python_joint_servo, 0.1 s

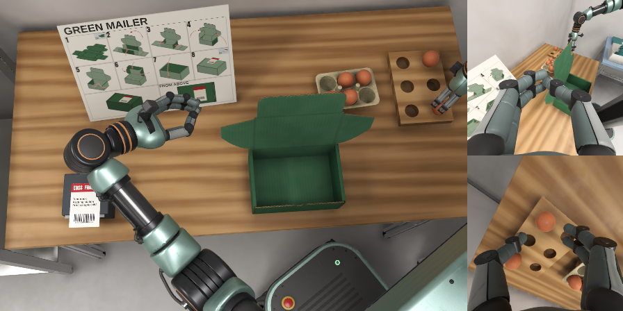R joints -23 62 99 59 -71 -89, 336 -504 100, 0 0 -100, -13 99 0, 58, tips 0 -38 145, 12 37 147, -12 36 147. L joints 47 10 64 78 -106 16, 614 111 394, -5 -91 -41, -100 6 0, 0, tips 0 4 145, 12 -5 146, -12 -4 146. Torso joints 850. Base. Camera 264 276 1322, 23 -18 -96, -61 -79 0
right.servo_j([-0.403, 1.088, 1.732, 1.031, -1.245, -1.551])
right.gripper.move(0.058)
right.move_thumb(0.000, -0.038, 0.145)
right.move_index(0.012, 0.037, 0.147)
right.move_middle(-0.012, 0.036, 0.147)
left.servo_j([0.816, 0.183, 1.115, 1.353, -1.842, 0.282])
left.gripper.move(0.000)
left.move_thumb(0.000, 0.004, 0.145)
left.move_index(0.012, -0.005, 0.146)
left.move_middle(-0.012, -0.004, 0.146)
torso.move(0.850)
base.move(0.000, 0.000, 0.000)

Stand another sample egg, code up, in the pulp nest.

right.servo_j([-0.424, 1.098, 1.725, 1.039, -1.221, -1.616])
right.move_thumb(0.000, -0.038, 0.146)
right.move_middle(-0.012, 0.037, 0.147)
left.servo_j([0.817, 0.182, 1.113, 1.352, -1.842, 0.281])
left.move_thumb(0.000, 0.003, 0.144)
left.move_index(0.012, -0.004, 0.146)
left.move_middle(-0.012, -0.003, 0.145)
